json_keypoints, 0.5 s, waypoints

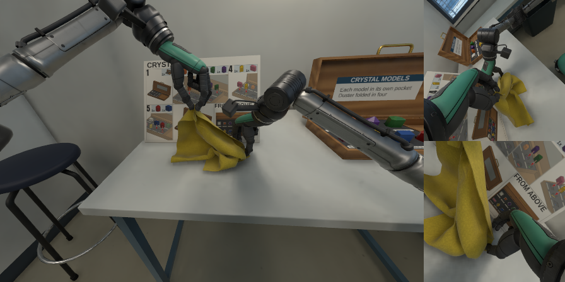R 676 -40 16, 3 1 -100, 92 38 4, 41, tips 15 19 124, 24 75 125, 6 75 125, -10 40 66, -22 39 60. L 636 93 165, 0 2 -100, -7 100 2, 0, tips 16 -42 122, 23 -58 124, 6 -56 124, -10 -43 56, -22 -42 51. Base. Head 6 5. Camera 293 10 266, 85 10 -51, 9 -99 -5
{"right": {"points": [671.4, -41.5, 135.8, 647.3, -51.6, 14.7, 703.8, -28.4, 16.9], "thumb": [14.5, 19.2, 123.9], "index": [23.6, 75.4, 125.3], "middle": [6.4, 75.2, 125.0], "ring": [-9.9, 40.3, 66.3], "little": [-21.6, 39.5, 59.8]}, "left": {"points": [635.8, 91.0, 285.5, 635.0, 102.9, 165.6, 636.4, 83.0, 165.3], "thumb": [15.8, -42.5, 122.1], "index": [23.1, -57.9, 124.0], "middle": [5.7, -56.0, 124.0], "ring": [-10.2, -42.9, 55.8], "little": [-21.7, -41.5, 50.9]}, "base": [0.0, 0.0, 0.000], "head": [0.105, 0.086]}

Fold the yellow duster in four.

{"right": {"points": [671.9, -41.3, 132.6, 650.6, -50.3, 11.7, 701.3, -29.5, 13.7], "thumb": [14.7, 21.2, 124.2], "index": [23.6, 71.8, 125.3], "middle": [6.4, 72.6, 125.0], "ring": [-9.9, 40.3, 65.4], "little": [-20.6, 39.5, 59.8]}, "left": {"points": [636.3, 91.0, 285.1, 635.5, 102.9, 165.3, 636.9, 82.9, 164.9], "thumb": [16.9, -53.4, 117.8], "index": [22.2, -52.2, 122.1], "middle": [5.3, -50.6, 121.7], "ring": [-10.4, -43.1, 55.3], "little": [-21.2, -41.5, 51.0]}, "base": [0.0, -0.2, 0.000]}
